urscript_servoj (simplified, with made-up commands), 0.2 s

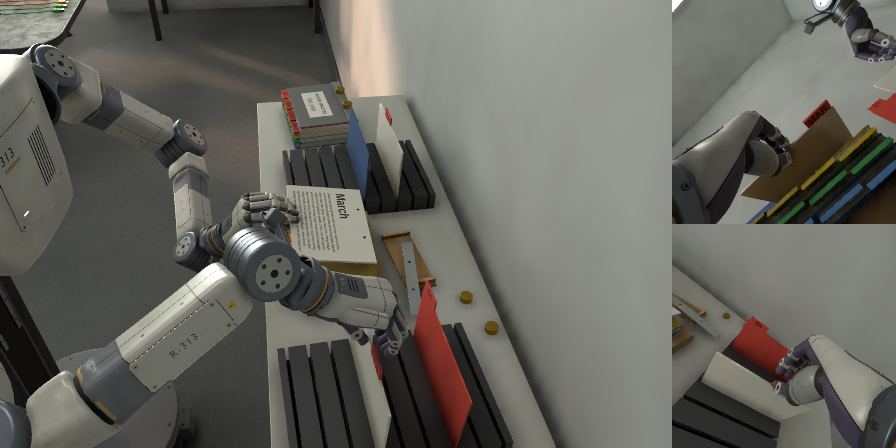R joints 75 49 -61 93 58 -66 30, 677 -241 190, 17 4 -98, 96 21 17, 10, tips 15 35 125, 21 59 126, 4 60 125, -13 60 121, -28 62 109. L joints 35 31 -81 106 -91 -81 91, 537 67 127, 99 12 3, 0 22 -98, 0, tips 16 -41 124, 21 -55 126, 4 -52 125, -12 -49 121, -27 -48 109. Torso joints 571. Base. Camera 644 -739 818, -2 76 -65, 100 3 0
right: servoj([1.3069, 0.8486, -1.0645, 1.6276, 1.0178, -1.1548, 0.5183])
right: rq_move(229)
right: set_thumb([0.015, 0.035, 0.125])
right: set_index([0.021, 0.059, 0.126])
right: set_middle([0.004, 0.060, 0.125])
right: set_ring([-0.013, 0.060, 0.121])
right: set_little([-0.028, 0.062, 0.109])
left: servoj([0.6139, 0.5353, -1.4187, 1.8476, -1.5822, -1.4054, 1.5822])
left: rq_move(255)
left: set_thumb([0.016, -0.041, 0.124])
left: set_index([0.021, -0.055, 0.126])
left: set_middle([0.004, -0.052, 0.125])
left: set_ring([-0.012, -0.049, 0.121])
left: set_little([-0.027, -0.048, 0.109])
set_torso([0.571])
set_base([0.000, 0.000, 0.0000])

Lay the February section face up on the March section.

right: servoj([1.2617, 0.8545, -1.0748, 1.6352, 0.9848, -1.1123, 0.5332])
right: rq_move(228)
right: set_index([0.021, 0.059, 0.125])
left: servoj([0.6202, 0.5366, -1.4355, 1.8405, -1.5738, -1.4180, 1.5893])
left: set_thumb([0.018, -0.079, 0.102])
left: set_index([0.019, -0.029, 0.113])
left: set_middle([0.005, -0.045, 0.121])
left: set_ring([-0.012, -0.045, 0.119])
left: set_little([-0.027, -0.049, 0.109])
set_base([0.000, 0.000, 0.0001])
